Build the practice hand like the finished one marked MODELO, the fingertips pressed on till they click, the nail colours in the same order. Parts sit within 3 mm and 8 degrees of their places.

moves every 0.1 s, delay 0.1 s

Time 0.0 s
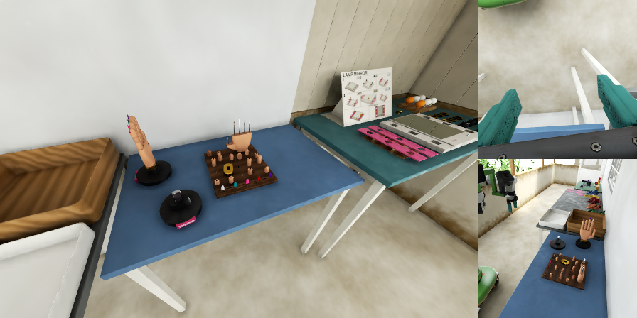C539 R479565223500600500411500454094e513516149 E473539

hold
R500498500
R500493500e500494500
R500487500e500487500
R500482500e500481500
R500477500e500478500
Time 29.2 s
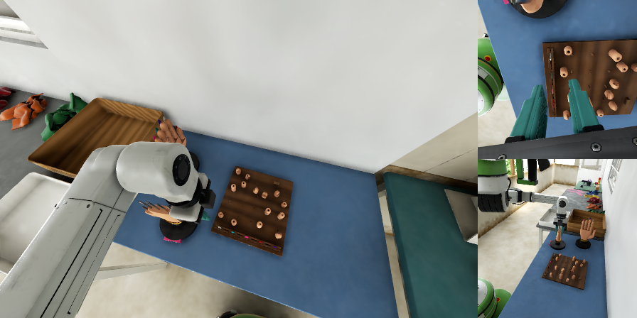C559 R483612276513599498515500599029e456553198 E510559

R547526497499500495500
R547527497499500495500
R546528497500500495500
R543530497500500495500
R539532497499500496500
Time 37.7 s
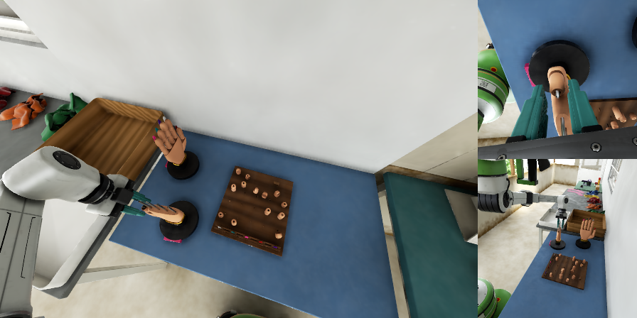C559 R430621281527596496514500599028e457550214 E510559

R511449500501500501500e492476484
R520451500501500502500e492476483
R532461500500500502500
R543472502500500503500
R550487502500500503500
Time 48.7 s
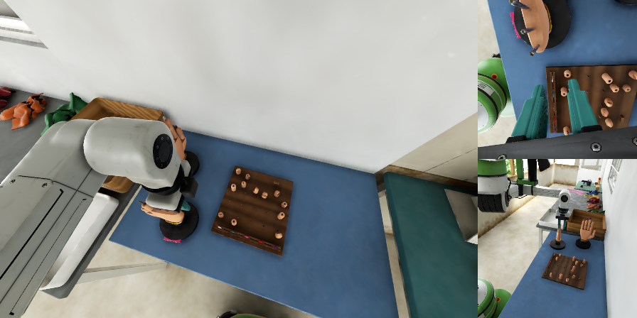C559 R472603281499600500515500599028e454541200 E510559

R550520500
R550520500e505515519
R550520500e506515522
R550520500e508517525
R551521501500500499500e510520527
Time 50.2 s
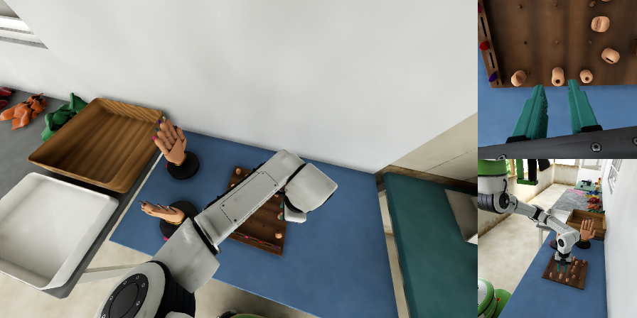C559 R541641282500600500515500599028e474574234 E510559

R499508500
hold
R500500500
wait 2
R500507500
R500514500
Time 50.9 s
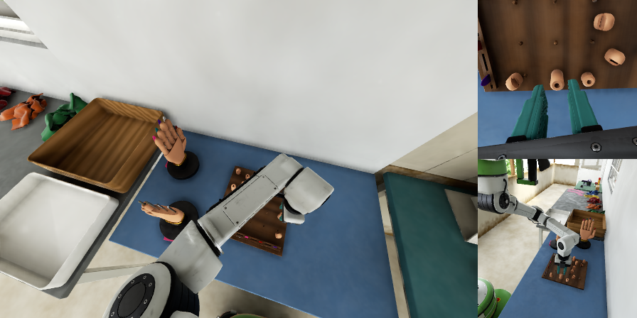C559 R541644282500600500515500599028e474575234 E510559

R500518500
R500517500
R500515500
R500512499
R500507499
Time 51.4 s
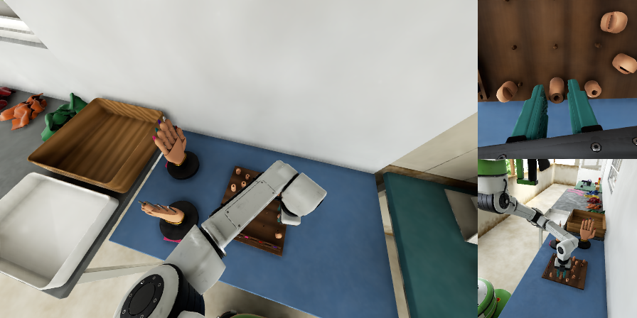C559 R541652282500600500515500599028e476578233 E510559

R500502500
hold
R500499500500500500482
hold
hold
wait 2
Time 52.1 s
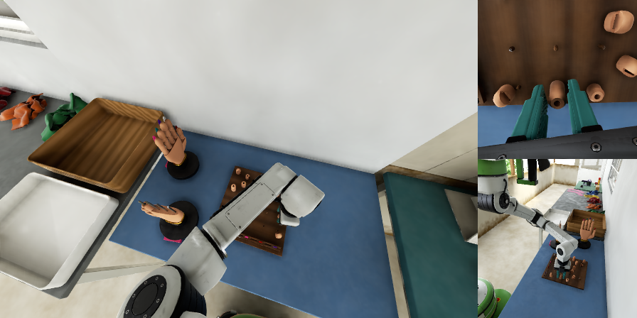C559 R541653282500600500515500599023e476578233 E510559

hold
hold
hold
R500489500
R499477500
R490465500
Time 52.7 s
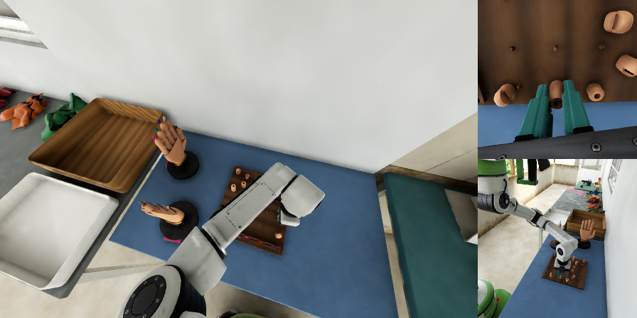C559 R541650282500600500515500599018e475576233 E510559

R480459499
R468459499
R461463499
R456467499
R454469499
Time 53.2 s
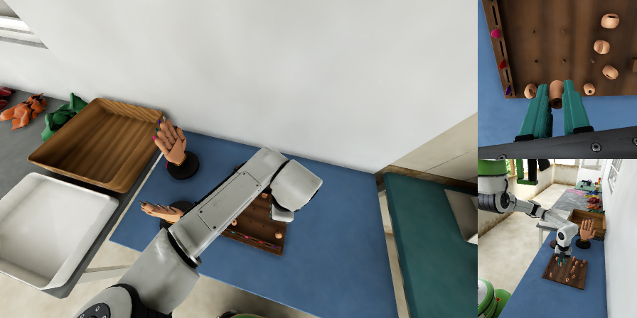C559 R529632281500600500515500599018e466566227 E510559

R453471499
R452471499
R452471500
R453471499
R453471499
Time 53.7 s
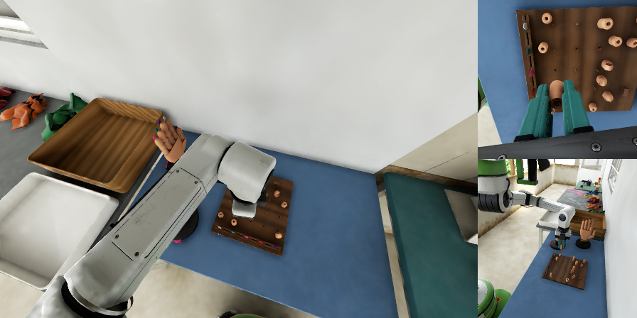C559 R504617281500600500515500599018e457552213 E510559

R453470499
R453470500e494476482
R453471499e495475484
R452471499
R452471499
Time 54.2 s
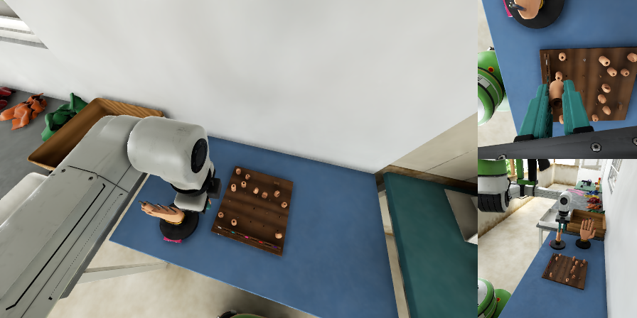C559 R477600280500600500515500599018e453538200 E510559

R453471499
R453472499
R455476499e499483497
R458483499
R468496499
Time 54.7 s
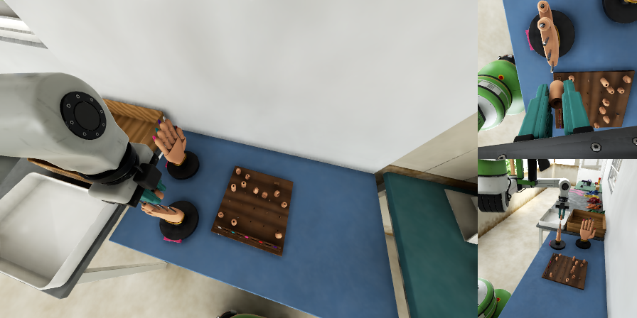C559 R454587280501600500515500599018e453531197 E510559

R478509499
R489516500
R496515500
R500509500
hold
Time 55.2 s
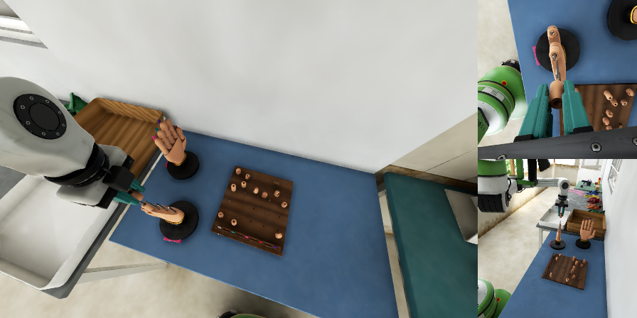C559 R444590279500600500515500599018e453533197 E510559

hold
hold
hold
R501507500
R501513500
R501515500
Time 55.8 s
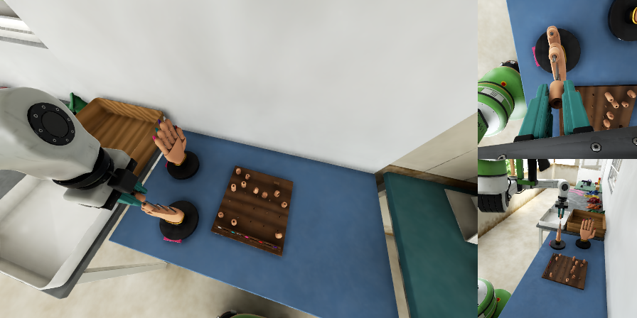C559 R444593279500600500515500599018e453535197 E510559

R500513500e500503502
R500514500
R500516500
R500522499
R500528500
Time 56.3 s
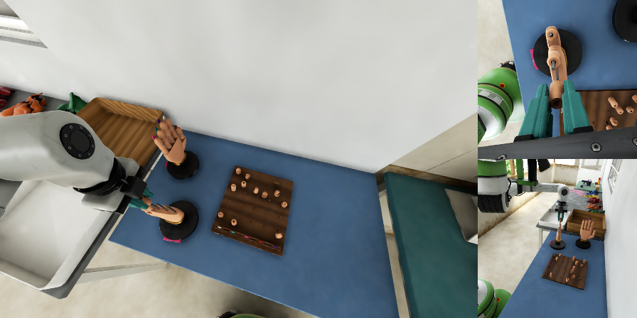C559 R444602279500600500515500599018e453539197 E510559

R500529500
R500527500
R500521499
R500515500
R501508500
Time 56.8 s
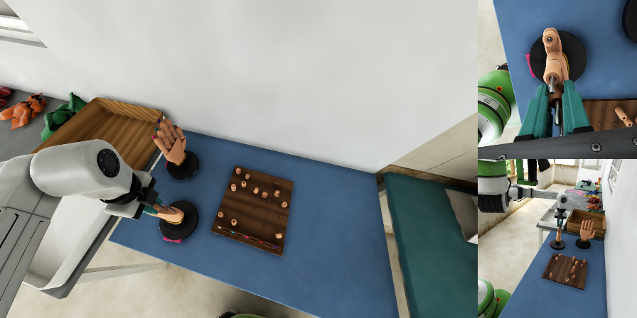C559 R444614279500600500515500599018e455545198 E510559

hold
hold
R500500500500500500510
hold
hold
hold
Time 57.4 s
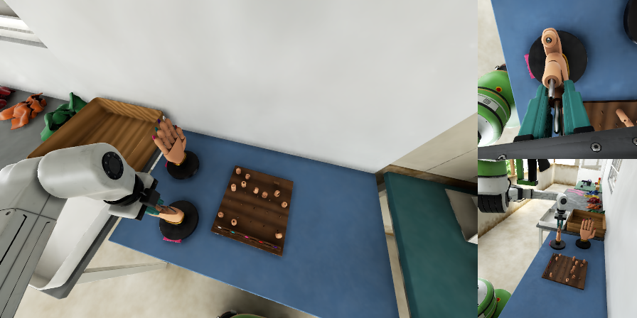C559 R444615279500600500515500599023e455547198 E510559

hold
hold
R500489500e499491499
R500477500e497483501
R500465499
R502462500
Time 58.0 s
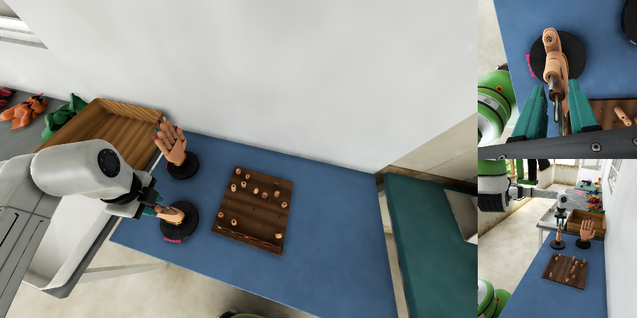C559 R444611279500600500515500599028e454544198 E510559

R506465503
R514475508
R526492515
R537507520
R544518523e503510527
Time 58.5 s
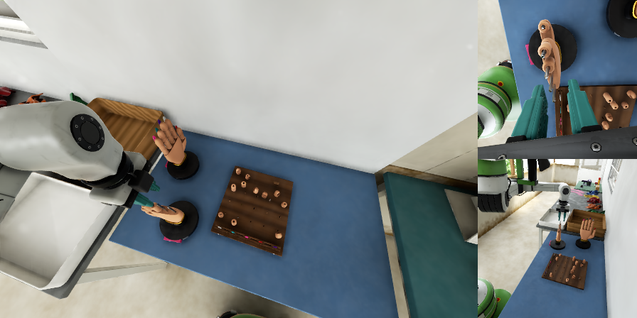C559 R452598284500600500515500599028e454538202 E510559

R544522524e504511529
R544524524e506514531
R543525524e507515530
R542526522500501500500
R541528522
